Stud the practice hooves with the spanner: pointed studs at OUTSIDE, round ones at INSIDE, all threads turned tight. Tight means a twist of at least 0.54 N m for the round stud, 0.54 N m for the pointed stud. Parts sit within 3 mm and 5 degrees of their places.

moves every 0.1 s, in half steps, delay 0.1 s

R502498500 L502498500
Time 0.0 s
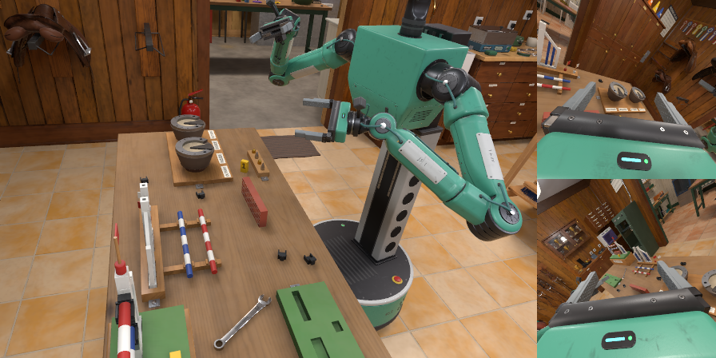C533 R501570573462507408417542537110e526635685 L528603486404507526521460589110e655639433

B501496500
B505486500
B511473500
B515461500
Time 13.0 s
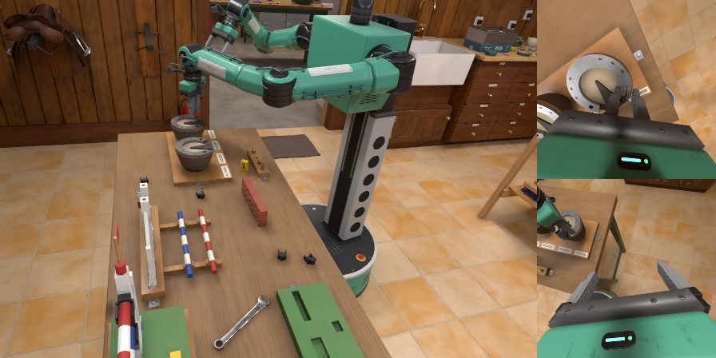C533 R447612652455582464438500578110e507614743 L440649579501600500528500596021e515597524

L502496498500394502500
L502496498500392502500
L504498500500392500500
L504500500500392500500e497504510
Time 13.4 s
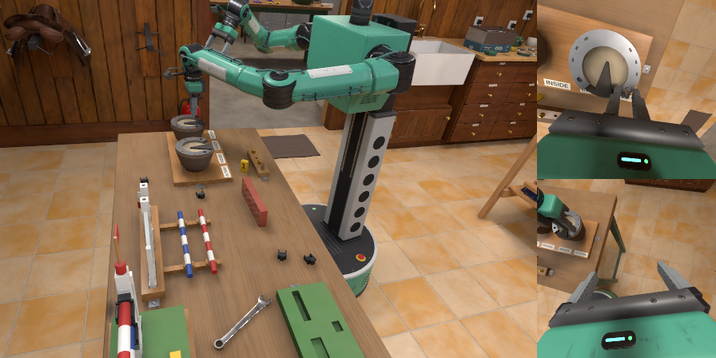C533 R448611652455582464438500578110e507614743 L440649579500600500449500586021e515599524

L504500498500390500500
L502498498500390500500
L504498498500392500500
L504498498500392500500e497508510
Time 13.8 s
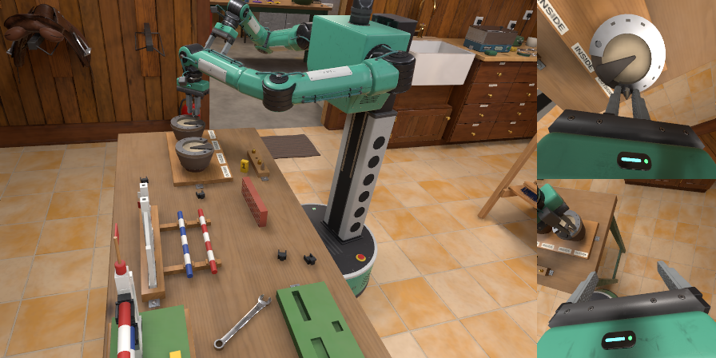C533 R447612652455582464438500578110e507614743 L440649579500600500402500520021e516601524

L502498500500392500500
L502498500500390500500
L504498498500390500500e497508510
L504498498500392500500
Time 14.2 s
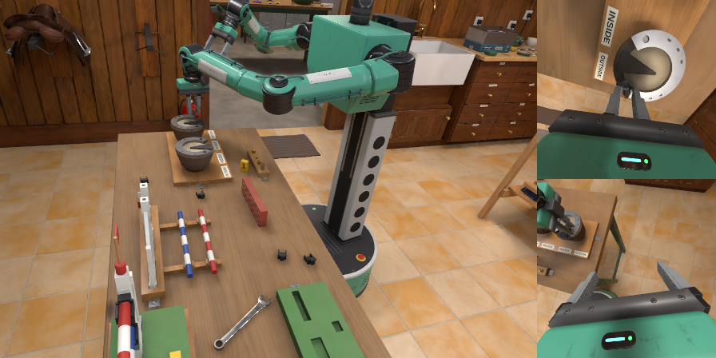C533 R447612652455582464438500578110e507614743 L440649579501600500420500440021e516603525

L504498498500392500500
L504498500500392500500
L502498500500392500500e499508512
L502498500500392500500
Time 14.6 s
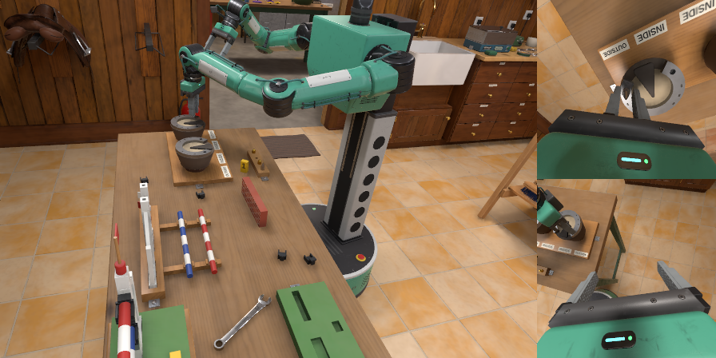C533 R447612652455582464438500578110e507614743 L440649579501600500490500401021e516606526

L504498498500392500500
L504498498500392500500
L502498498500390500500e501510510
L502498498500392500500
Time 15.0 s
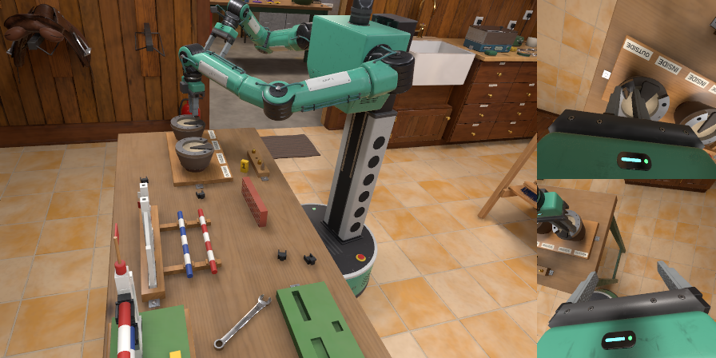C533 R447612652455582464438500578110e507614743 L440649579501600500567500426021e516609528

L504498498500392500500e497500506
L504498498500396500500e498494502
L502496498498416502500
L504498498500444500500
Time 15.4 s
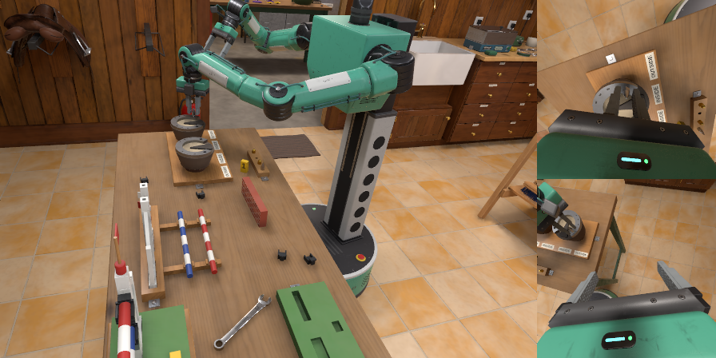C533 R447611652455582464438500578110e507614743 L440649579501600500600499492021e516609528

L504498500500472500500
hold
hold
L502498498500500500479
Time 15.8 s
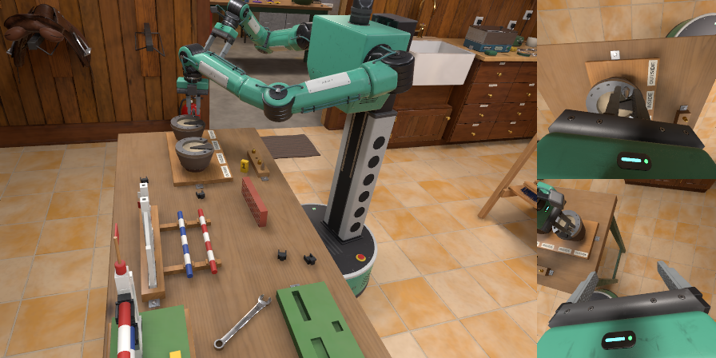C533 R447612652455582464438500578110e507614743 L440649579501600500600499504021e517610529

hold
hold
hold
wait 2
L504498500502546500500
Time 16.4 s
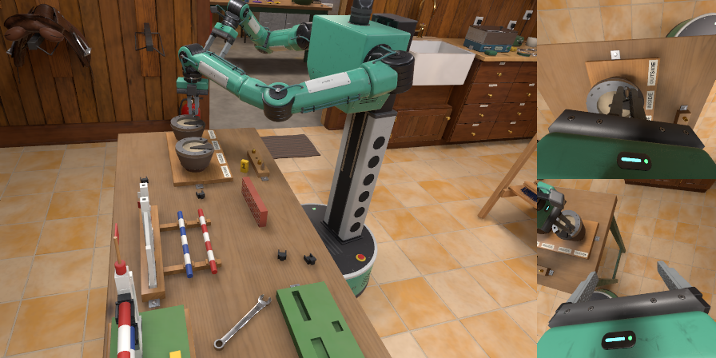C533 R447612652455582464438500578110e507614743 L440649579501600500600499505012e517610529

L504498500502592500500e497482494
L504498500500608500500
L504498500500610500500
L506496501500610500500
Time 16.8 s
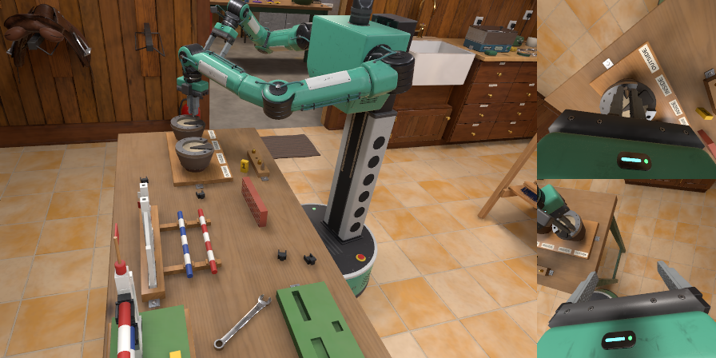C533 R447612652455582464438500578110e507614743 L440649579501600500575499434012e516607527

L506496501500608500500
L506496499500608500500e496482498
L506496499500608500500
L506496499500610498500
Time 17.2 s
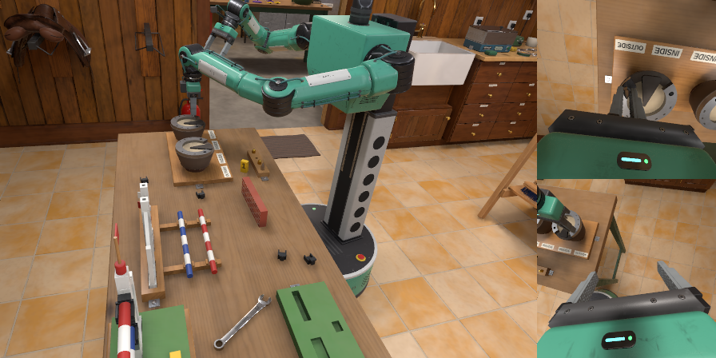C533 R447612652455582464438500578110e507614743 L439649579500600500502500400012e516604526

L506496499500610498500
L506496499500608500500e496486502
L506496499500608500500
L506496497500608500500
